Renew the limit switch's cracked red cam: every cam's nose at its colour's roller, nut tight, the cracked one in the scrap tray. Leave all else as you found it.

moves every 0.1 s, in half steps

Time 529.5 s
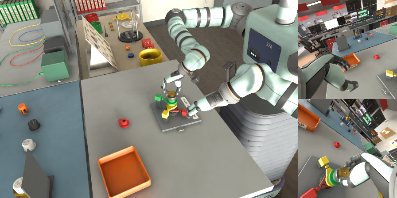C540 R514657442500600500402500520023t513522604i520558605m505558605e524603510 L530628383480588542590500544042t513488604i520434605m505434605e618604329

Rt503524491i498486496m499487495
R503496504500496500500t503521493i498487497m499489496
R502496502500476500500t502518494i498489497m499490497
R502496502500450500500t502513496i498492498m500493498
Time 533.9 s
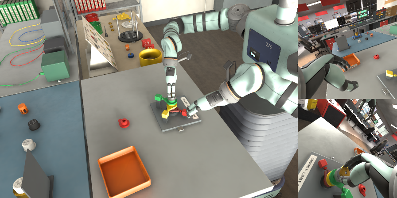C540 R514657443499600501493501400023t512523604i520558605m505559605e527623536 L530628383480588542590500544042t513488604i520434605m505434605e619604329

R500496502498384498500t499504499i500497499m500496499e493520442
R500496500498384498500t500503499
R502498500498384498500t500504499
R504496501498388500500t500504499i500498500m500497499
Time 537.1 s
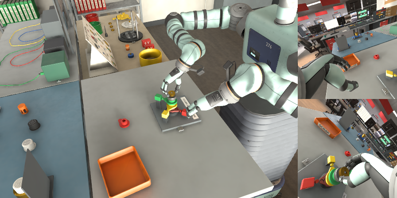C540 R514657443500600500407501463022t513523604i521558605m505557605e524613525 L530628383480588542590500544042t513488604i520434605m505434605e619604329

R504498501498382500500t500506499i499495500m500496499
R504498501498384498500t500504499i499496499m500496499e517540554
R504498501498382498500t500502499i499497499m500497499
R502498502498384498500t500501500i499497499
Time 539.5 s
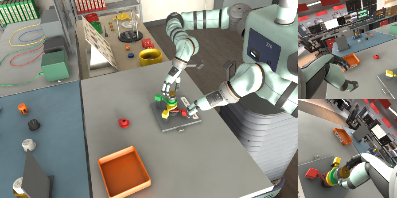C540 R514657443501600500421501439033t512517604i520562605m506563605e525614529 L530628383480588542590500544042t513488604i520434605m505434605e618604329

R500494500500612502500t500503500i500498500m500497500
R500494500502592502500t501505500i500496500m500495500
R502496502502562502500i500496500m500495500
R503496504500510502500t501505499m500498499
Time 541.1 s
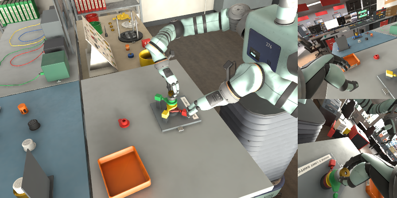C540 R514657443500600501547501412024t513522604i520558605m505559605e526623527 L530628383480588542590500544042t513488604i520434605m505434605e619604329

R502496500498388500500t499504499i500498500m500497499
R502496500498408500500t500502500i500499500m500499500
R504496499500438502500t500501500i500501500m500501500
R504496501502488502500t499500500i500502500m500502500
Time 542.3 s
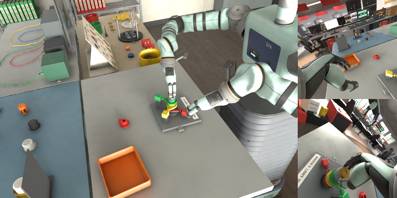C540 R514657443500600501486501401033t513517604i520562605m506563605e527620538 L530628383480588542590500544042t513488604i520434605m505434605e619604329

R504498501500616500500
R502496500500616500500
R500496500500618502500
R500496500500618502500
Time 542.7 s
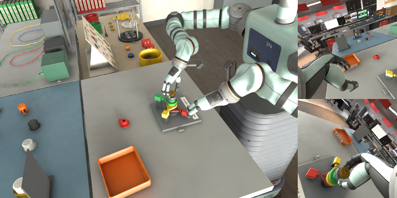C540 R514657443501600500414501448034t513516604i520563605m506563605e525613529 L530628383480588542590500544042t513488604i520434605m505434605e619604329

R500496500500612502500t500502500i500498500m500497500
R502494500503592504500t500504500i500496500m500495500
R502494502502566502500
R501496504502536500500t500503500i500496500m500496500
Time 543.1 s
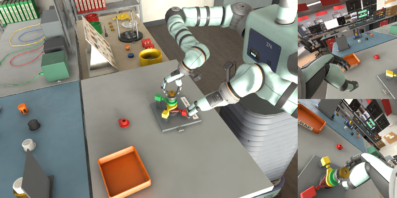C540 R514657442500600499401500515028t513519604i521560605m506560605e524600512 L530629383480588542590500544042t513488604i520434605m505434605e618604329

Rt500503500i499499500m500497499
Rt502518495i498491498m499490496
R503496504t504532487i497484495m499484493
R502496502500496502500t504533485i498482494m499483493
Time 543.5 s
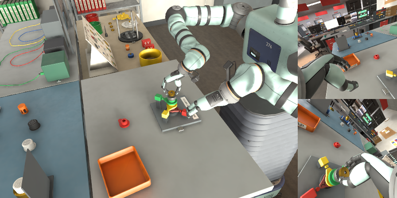C540 R514657442500600500402500520022t513523603i520558605m505557604e524599510 L530628383480588542590500544042t513488604i520434605m505434605e619604329

R502496502500476502500t503532486i498481494
R503496504500450500500t502528488i498483495m500485494
R503496504500420498500t501523492i498487497m500488496
R503498504500396498500t501515495i498491497m500491497
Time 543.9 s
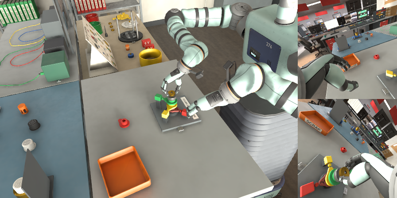C540 R514657442500600501401500483021t513524604i521558605m505557605e524607520 L530628383480588542590500544042t513488604i520434605m505434605e619604329

R503498504498386498500t501510497i498493498m500493498
R503498504498382500500t500507499i499495499m500495499
R502496502498382500500t500504499i499496499m500496499
R504496501498382498500t500503499i499496499m500497499e510530529
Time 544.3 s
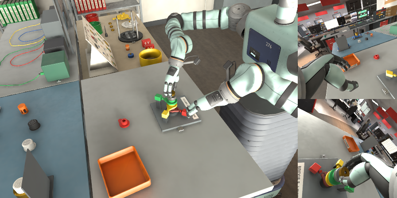C540 R514657443500600501451501413023t513522604i520559605m505558605e527617537 L530628383480588542590500544042t513488604i520434605m505434605e619604329

R502498502498384498500t500502499i499497499
R502498502498384498500t500504499i500495499m500496498
R504496501498384498500t500510498i499493499m500493498
R504496501498382498500t501519494i499489497m500490496
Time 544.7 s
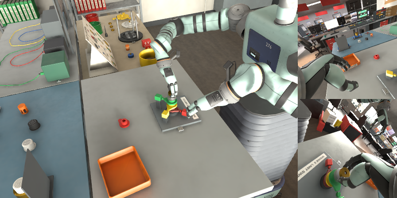C540 R514657443500600500536500407023t512522604i520558605m505558605e526622531 L530628383480588542590500544042t513488604i520434605m505434605e619604329

R504496501498382500500t503525491i498487496m500487495
R504496501498388500500t502518495i499491498m500491497
R504494501500410500500t501506499i500498500m500497500
R504494501500438502500t500499500i500502500m500501500
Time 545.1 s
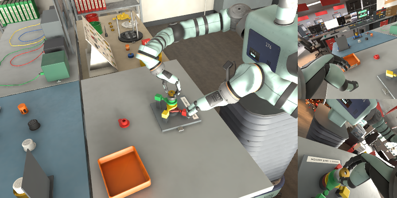C540 R514657442501600499590499456022t512522604i520556605m505557605e524620513 L530629383480588542590500544042t513488604i520434605m505434605e619604329

R505496503500490502500t500499500i500502500m500502500
R503496504502540502500t500499500i500503500m500503500
R503498506502580502500t500499499i500503500m500504500
R503498506500604500500i500503500
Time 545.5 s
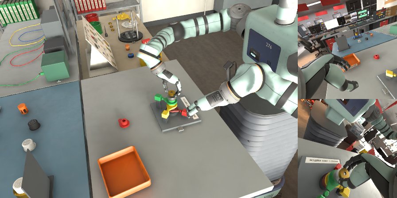C540 R514657442500600501582500443029t512518604i520560605m505560605e524621518 L530628383480588542590500544042t513488604i520434605m505434605e619604329

R501498504500614500500
R501498504500618500500t500499500m500501500e514504581
R502498502498618500500t500498501i500501500
R504496501498616500500
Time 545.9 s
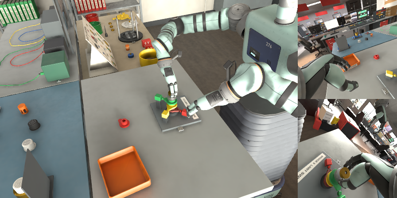C540 R514657443500600501508501400032t512517604i520562605m505562605e527621536 L530628383480588542590500544042t513488604i520434605m505434605e619604329

R504496501500616500500
R502498500500616500500t501500500e493474483
R502498500498616500500
R502496500500616502500
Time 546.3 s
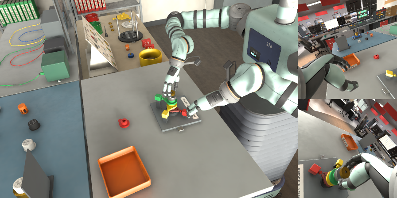C540 R514657443501600500428501431033t512517604i520562605m505562605e526614534 L530628383480588542590500544042t513488604i520434605m505434605e619604329

R502496500500616502500
R502496500500612502500t500502500i500498500m501498500
R502494500502592502500t500504500i500496500m501496500
R502494502502562502500t500504500i500496500m500495500
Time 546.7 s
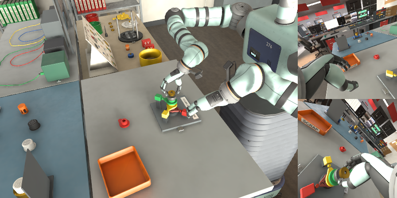C540 R514657442500600499400500504030t513518604i520561605m506560605e524602515 L530628383480588542590500544042t513488604i520434605m505434605e618604329

R503496504502512502500t500504500i499498500m500498500
R503498504500462500500t502520495i499491498m499491497
R503498506500420498500t504532486i498484495m499484493
R503498506500394498500t503532485i498483494m499483492
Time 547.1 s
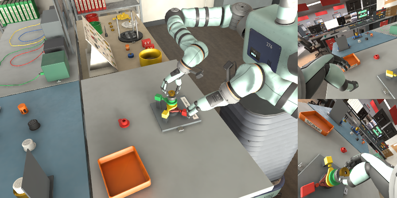C540 R514657442500600500401500483022t514524604i520558605m505559605e524606520 L530628383480588542590500544042t513488604i520434605m505434605e618604329

R501498506500384500500t502529488i498483495m500483494
R501496504498382500500t500524490i498484495m500485494
R501496504498384500500t499520493i498488497m500488496
R501498504498384500500t498515495i498491498m500491497
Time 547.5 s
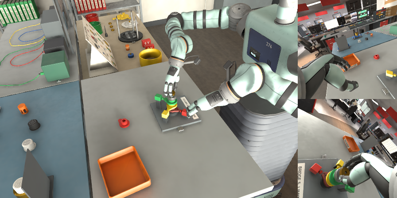C540 R514657442500600501450501413021t515524604i521557605m504558605e527617537 L530628383480588542590500544042t513488604i520434605m505434605e619604329

R500496502498382498500t497510497i499494499m501493498e504532499
R498496502498384498500t497506498i499495499m501495499
R500498502498384498500t497504499i499497499m501496499
R502496500498384498500t498503499m501496499
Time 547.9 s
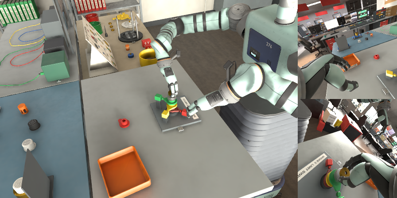C540 R514657443500600501525501403023t513523604i521558605m505559605e526622532 L530628383480588542590500544042t513488604i520434605m505434605e619604329

R502496500498382498500
R502496500498386500500t500505499i500498500
R502496500498408502500t500502500i500499500m500499500
R502496500500440502500t500501500i500501500m499501500
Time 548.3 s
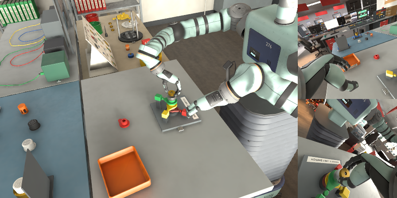C540 R514656443501600499593499462025t513520604i520557605m506558605e525620513 L530628383480588542590500544042t513488604i520434605m505434605e619604329

R502496502502490502500t499500500i500502500m499502500
R502496502502540502500t499499500i500503500m500503500
R503498504502580500500t499499499i500503500m500504500
R503498506500604500500t499499499
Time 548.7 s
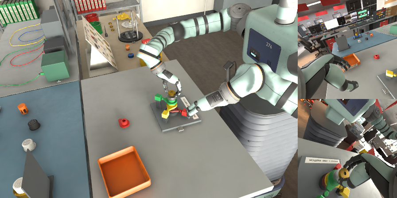C540 R514656442500600500582500443030t512518604i520560605m505561605e525621518 L530628383480588542590500544042t513488604i520434605m505434605e619604329

R501498506500614502500t500499500
R501498504500618500500t500499500
R502498502498618500500t500498500i500501500
R504498501498616500500e506474542
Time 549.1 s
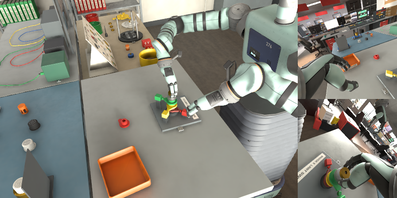C540 R514657443500600501508501400033t512517604i520561605m505563605e527619536 L530628383480588542590500544042t513488604i520434605m505434605e619604329

R504496501500616500500
R502496500500616500500
R502496500498616500500
R502496500500616500500
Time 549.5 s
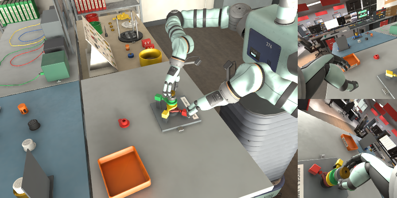C540 R514657443501600500428501431034t512516604i520562605m505563605e525612534 L530628383480588542590500544042t513488604i520434605m505434605e619604329

R502496500500618502500
R500496500502614502500t501502501i500498501m500497500
R500496500502592502500t501504501i500496501m500495500
R502496502502566502500t501505500i500495500m500495500
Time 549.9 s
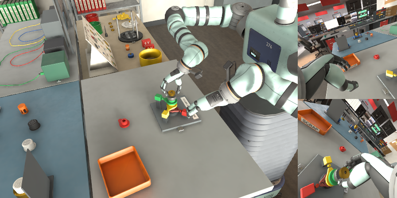C540 R514657442501600499400501498032t512516604i520561606m505562605e524600514 L530628383480588542590500544042t513488604i520434605m505434605e618604329

R503496504502536502500t501506499m500497499
Rt501518495i499490497m500492497
Rt502521493i498488497m500489496
Rt502521493i498488496
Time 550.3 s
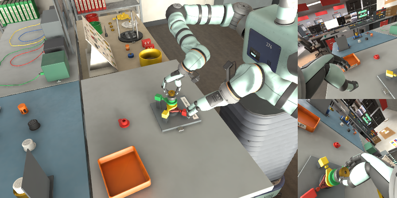C540 R514657442500600501402500520023t513523604i521558605m505558605e525597509 L530628383480588542590500544042t513488604i520434605m505434605e618604329

R503494504500496500500i498487496m500489496
R503494504500476500500t501518495i498488497m500490497e494530524
R503496504498450500500t501516495i498490497m500492497
R503496504498420498500t500511497i498493498m500494498
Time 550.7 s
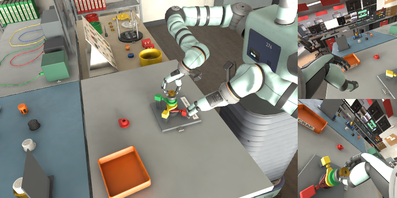C540 R514657442500600501400500507022t513523604i521558605m505558605e524602515 L530629383480588542590500544042t513488604i520434605m505434605e619604329

R503496504500398498500t500508498i499494499m500495499
R503496504500388500500t500505499i499495499m500496499
R503496504498384500500t500504499m500497499
R503496504498384500500t499503499i499495499
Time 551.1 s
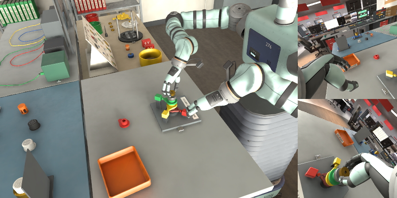C540 R514656443500600501431501428024t513523604i520559606m505558605e526615534 L530628383480588542590500544042t513488604i520434605m505434605e619604329

R502496502498386498500t499504499
R502496502498386498500t500506498i499493498m500495498
R500496502496386499500t501511497i499491498m500493498
R502496502498386498500t501513497i499491498m500492498
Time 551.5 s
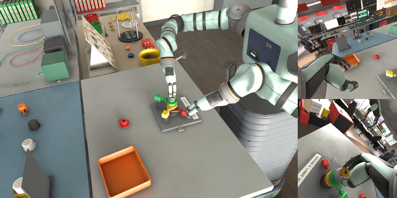C540 R514656443500600501511501401023t513522604i520558605m504558605e527620536 L530628383480588542590500544042t513488604i520434605m505434605e619604329

R502496502498390500500t501511497i499493498m500494498
R502494502498408500500t500504499i500498499m500498499
R504494501498438500500t500499500i500501500m500501500
R504496501500490500500t500499500i500502500m500502500
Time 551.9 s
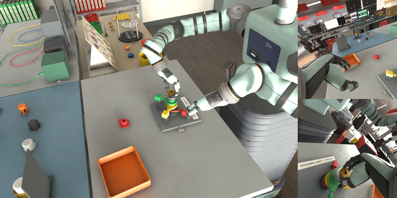C540 R514656442500600499571499430025t513521604i520558605m504558605e525621523 L530629383480588542590500544042t513488604i520434605m505434605e619604329

R505496503502540500500t499499500i500503500m500503500
R503496506502580500500t499499500i500504500m500504500
R501498504500604502500t500499500
R502498502500612502500t500498500
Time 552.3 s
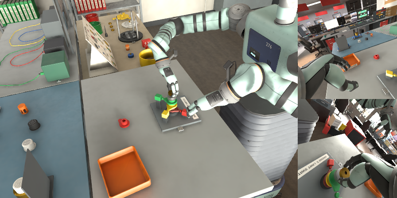C540 R514656443500600501526501403030t513519604i520562605m504562605e526620534 L530628383480588542590500544042t513488604i520434605m505434605e619604329

R504496501498612500500m501501500e505474536
R504498501498612500500t500498500m501500500
R502498500500614500500t500498500
R500496500500616500500
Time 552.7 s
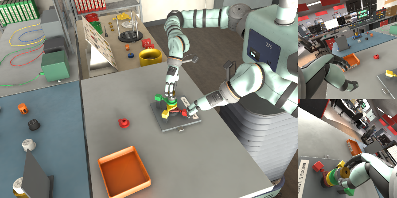C540 R514657443500600501443501418033t512517604i520562605m505563605e526613536 L530628383480588542590500544042t513488604i520434605m505434605e618604329

R502496500500614502500
R502496500500614502500
R502496500500612502500t500502500i500498500m500497500
R500496500502592502500t500505500i500496500m500495500
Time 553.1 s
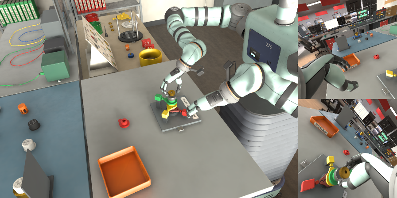C540 R514657442501600500402501479033t512516604i520562605m505562605e524602518 L530628383480588542590500544042t513488604i520434605m505434605e618604329

R500494502502560502500i500496500
R503494504500510502500t501504500i500498500m500498500
R503496506500462500500t502518495i499492498m500491497
R501498506500420498500t503529489i498486496m499485494
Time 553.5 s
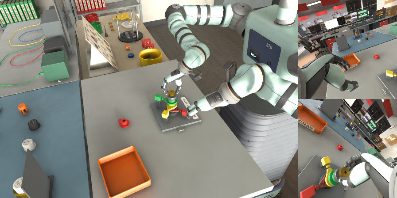C540 R514656442500600500400500501024t513522604i520559605m505559605e524600515 L530629383480588542590500544042t513488604i520434605m505434605e618604329

R501498504500394498500t502528488i498485495
R501498504500386500500t502529488i498483495m500483493
R501496504498384500500t501525490i498485496m500485494
R501496504498382500500t500521492i498487497m500487495
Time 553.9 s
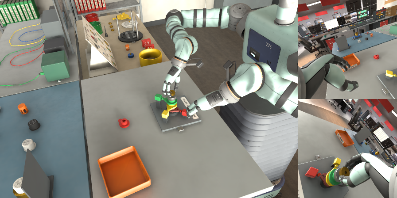C540 R514656443500600501432501427022t514524604i520558605m505558605e525613534 L530628383480588542590500544042t513488604i520434605m505434605e619604329

R502496502498382500500t500516495i498491498m500490497
R500494502498384498500t499511497i499493499m500492498e504534501
R500494502498384498500t499508498i500495499m500494498
R500494502496384499500t499505499i500496499m500495499
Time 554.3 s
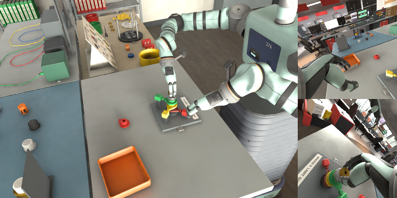C540 R514656443500600501503501400023t513523604i520558605m505559605e526619535 L530628383480588542590500544042t513488604i520434605m505434605e619604329

R502494500498384498500t500504499i500497499m500496499
R502494500498382500500t500503499i500498499
R502496500498386500500
R504496501500408500500t501507499i499497500
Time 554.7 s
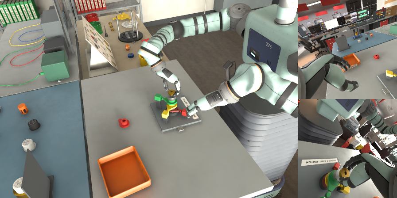C540 R514656443501600499586499449025t512521604i520558605m505558606e524619517 L530628383480588542590500544042t513488604i520434605m505434605e619604329

R504496501500436502500t501513497i499495499m500494498
R502496502500466502500t502519494i499492498m500491496
Rt502517495i499493498m500492497
Rt501514496i499495499m500493498
